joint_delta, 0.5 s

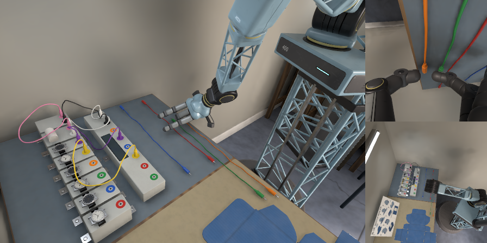R joints -33 70 -26 133 20 -32 -16, 533 -100 19, 37 -46 -81, 89 43 16, 21, tips 0 -23 157, 30 125 157, 0 21 160, -30 125 157. Torso joints 695. Base. Camera 756 662 612, -22 -76 -61, -97 21 9

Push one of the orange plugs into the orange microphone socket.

R502514505491503496503499t500500500i500500500m500500500r500499500 B500500500
